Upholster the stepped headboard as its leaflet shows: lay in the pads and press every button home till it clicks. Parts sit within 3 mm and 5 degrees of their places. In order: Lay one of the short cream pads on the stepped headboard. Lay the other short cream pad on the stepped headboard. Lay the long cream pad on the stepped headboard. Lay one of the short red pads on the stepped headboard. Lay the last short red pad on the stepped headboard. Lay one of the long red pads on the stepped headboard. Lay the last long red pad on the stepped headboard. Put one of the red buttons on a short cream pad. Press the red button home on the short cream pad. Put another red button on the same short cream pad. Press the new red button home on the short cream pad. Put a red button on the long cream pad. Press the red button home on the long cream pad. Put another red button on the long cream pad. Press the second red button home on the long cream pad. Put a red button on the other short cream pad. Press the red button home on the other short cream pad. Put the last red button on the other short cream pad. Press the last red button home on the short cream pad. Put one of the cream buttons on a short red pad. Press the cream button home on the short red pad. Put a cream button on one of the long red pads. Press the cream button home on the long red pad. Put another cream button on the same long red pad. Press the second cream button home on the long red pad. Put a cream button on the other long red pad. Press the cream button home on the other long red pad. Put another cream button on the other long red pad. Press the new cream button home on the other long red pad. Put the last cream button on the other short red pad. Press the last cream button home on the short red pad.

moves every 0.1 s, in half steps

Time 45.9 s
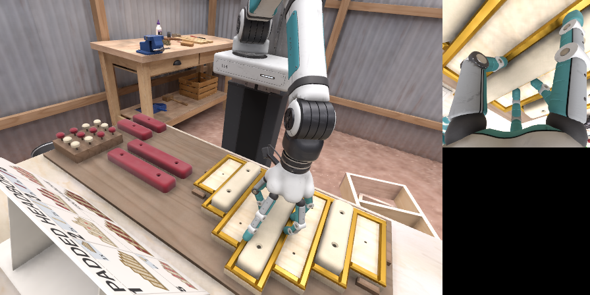C532 R543604342500600500584500446063t500460647i603466637m523532647r477532647l400467640e537474419

Rt500498500i504499496l489497491
Ri504499496l495499496
Rt500499500l496499496
R499494503i505499496l496499496
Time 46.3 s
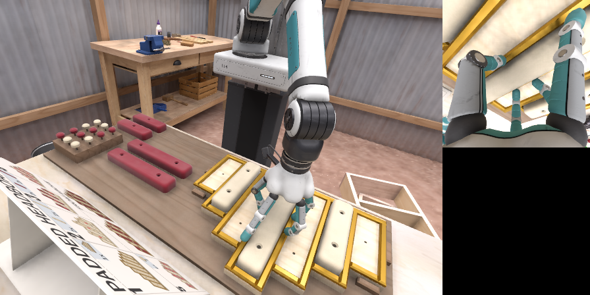C532 R543604342500600500584500446067t500458647i604466637m524534647r475534647l392465633e537474419

R499488503
R496472505l498499498
R490452511500504500500
R469446527500512500500t500501500i507497493r501499500l495498495
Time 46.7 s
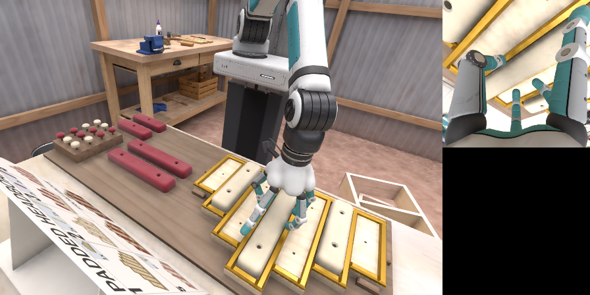C532 R542598343500600500584500445068t500458647i607466635m524534647r475534647l392465634e536470422

R442462551500520500500
R424480567500528500500
R419492573500530500500i504499496l497499498
R419496573501530502500
